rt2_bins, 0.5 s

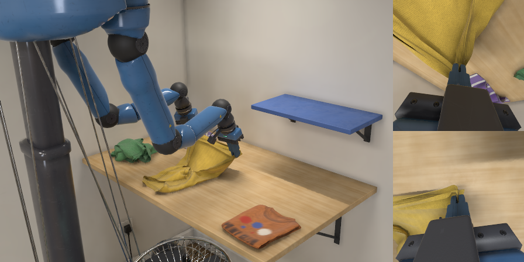R 604 -127 97, 36 1 -93, 11 -99 3, 4. L 588 122 117, 29 0 -96, -51 84 -15, 3. Base. Camera -616 -1298 815, 61 71 -34, 75 -66 -4

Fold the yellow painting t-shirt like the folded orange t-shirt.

0 141 123 124 134 118 111 252 150 130 112 134 120 109 255 128 128 128
